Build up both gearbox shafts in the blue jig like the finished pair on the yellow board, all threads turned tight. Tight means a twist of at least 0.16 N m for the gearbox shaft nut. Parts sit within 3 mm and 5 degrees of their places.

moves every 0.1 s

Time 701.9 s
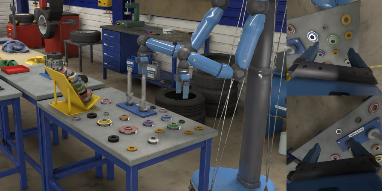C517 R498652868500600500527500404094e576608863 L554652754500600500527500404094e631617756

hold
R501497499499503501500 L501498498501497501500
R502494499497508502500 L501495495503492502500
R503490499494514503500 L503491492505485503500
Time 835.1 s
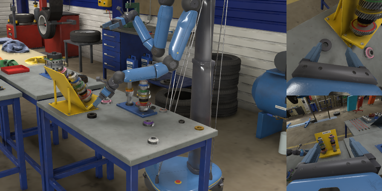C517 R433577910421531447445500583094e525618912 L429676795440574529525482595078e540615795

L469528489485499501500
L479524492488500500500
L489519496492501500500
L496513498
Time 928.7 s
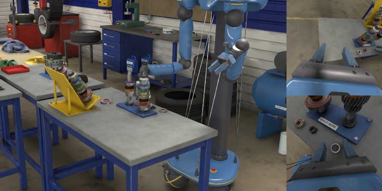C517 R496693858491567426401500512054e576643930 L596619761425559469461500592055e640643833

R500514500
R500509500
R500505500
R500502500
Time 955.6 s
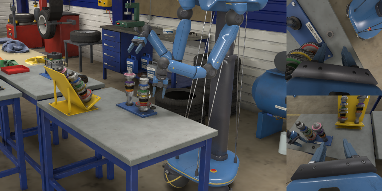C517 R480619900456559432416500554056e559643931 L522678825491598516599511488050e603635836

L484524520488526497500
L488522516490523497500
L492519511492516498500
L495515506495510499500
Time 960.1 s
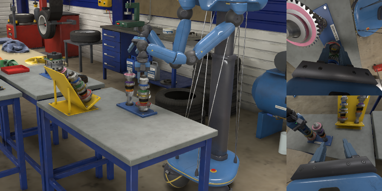C517 R480619900456559432416500554056e559643931 L496653828500600500599500514031e573613838

L474461496500484501500
L473462503500489501500
L475465511500495500500
L477472520500501500500
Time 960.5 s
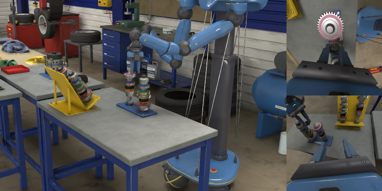C517 R479619900456559432416500554056e559643931 L485636829500600500595500531031e562598837

L479481525500505500500
L484491524500506500500
L489498519500505500500
L494503510500503500500
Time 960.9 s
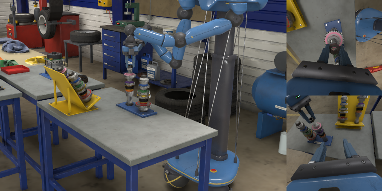C517 R479619900456559432416500554056e559643931 L478631838500600500597500524031e556587842

L498504503
L500503500
hold
hold
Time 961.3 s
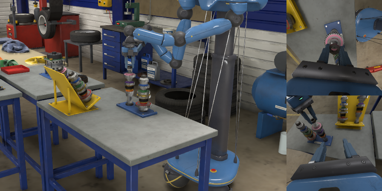C517 R480619900456559432416500554056e559643931 L477633840500600500597500523031e556586843

hold
L500505500
L500510500
L501511500
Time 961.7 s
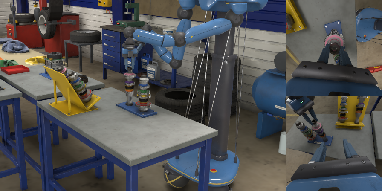C517 R480619900456559432416500554056e559643931 L477636840500600500597500523031e556586843

L501509500
L500507500
L500505500
L500502500
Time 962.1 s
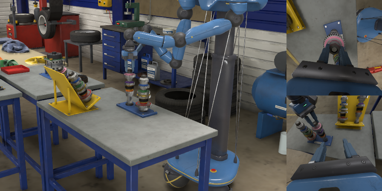C517 R480619900456559432416500554056e559643931 L477639840500600500597500523031e557587843

hold
hold
L500500500500523500500
L500500500500546500500
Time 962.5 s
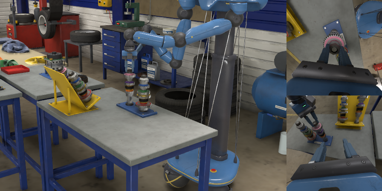C517 R480619900456559432416500554056e559643931 L477639840500600500600500499031e556587843

L500500500500553500500
L500500500500553500500
L501500500500554500500
L501500500500554500500
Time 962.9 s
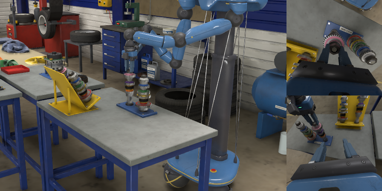C517 R479619900456559432416500554056e559643931 L477639840500600500568500427031e557587843

L501500500500554500500
L501500500500554500500
L501500500500554500500
L501500500500554500500
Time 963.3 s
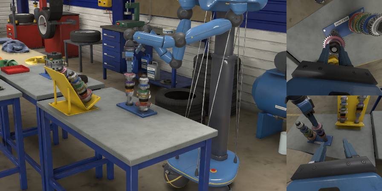C517 R479619900456559432416500554056e559643931 L477639840500600500494500400031e557587843

L501500500500554500500
L501500500500554500500
L501500499500554500500
L501500499500554500500
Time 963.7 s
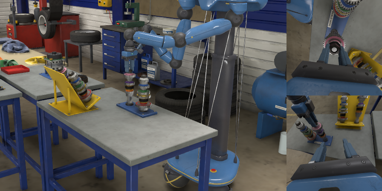C517 R479619900456559432416500554056e559643931 L477639840500600500423500436031e557587843

L501500499500554500500
L501500499500554500500
L500500499500554500500
L500500499500554500500
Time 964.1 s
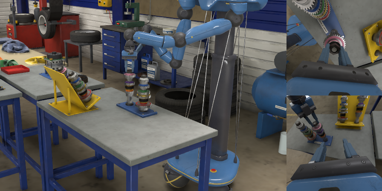C517 R480618900456559432416500554056e559643931 L477639840500600500401500513031e557587843

L500500499500554500500
L500500499500553500500
L500500499500553500500
L500500499500552500500
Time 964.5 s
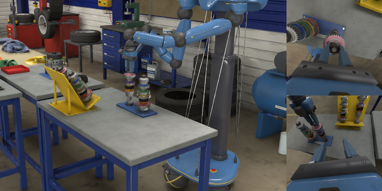C517 R480618900456559432416500554056e559643931 L477639840500600500440500580031e557587843

L500500499500544500500
L499500499500533500500
L499500499500518500500
L499500499500506500500
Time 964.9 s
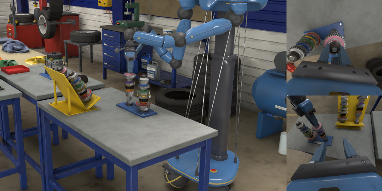C517 R480618900456559432416500554056e559643931 L477639840500600500477500597031e556587843

hold
hold
L499500500500500500511
L500500500
hold
